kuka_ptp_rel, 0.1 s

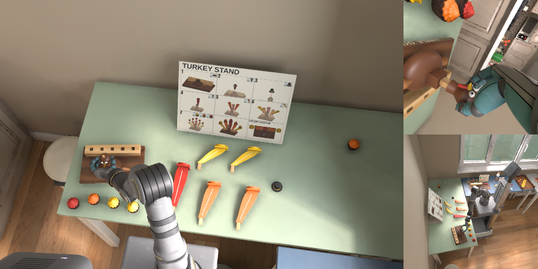R joints -19 42 19 124 -20 -48 -84, 432 337 136, 87 23 -44, -29 96 -6, 33, tips 13 16 104, 18 62 105, 4 62 105. Torso joints 586. Base. Camera -60 -111 1474, 43 8 -90, 14 -99 -2

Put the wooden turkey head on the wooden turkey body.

PTP_REL {A1 -0.04, A2 0.37, A3 -0.10, A4 -0.16, A5 -0.06, A6 -0.19, A7 -0.09}
GRIP(18.3)
